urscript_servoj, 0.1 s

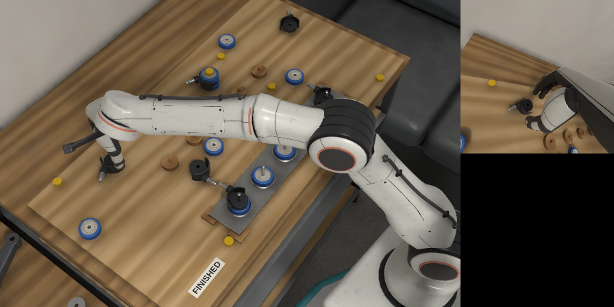R joints -28 35 72 -51 61 48, 759 273 90, -1 0 -100, 94 -35 -1, 62, tips 22 24 177, 34 108 178, 9 108 178, -14 57 94, -30 56 85. Torso joints 379. Base. Camera 5 650 1190, 40 -41 -82, -72 -69 -1
servoj([-0.4834, 0.6153, 1.2499, -0.8839, 1.0666, 0.8378])
rq_move(138)
set_thumb([0.022, 0.024, 0.177])
set_index([0.034, 0.108, 0.178])
set_middle([0.009, 0.108, 0.178])
set_ring([-0.014, 0.057, 0.094])
set_little([-0.030, 0.056, 0.085])
set_torso([0.379])
set_base([0.000, 0.000, 0.0000])

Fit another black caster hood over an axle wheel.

servoj([-0.4892, 0.6518, 1.2019, -0.9122, 1.0984, 0.8712])
set_thumb([0.022, 0.025, 0.177])
set_little([-0.030, 0.056, 0.084])
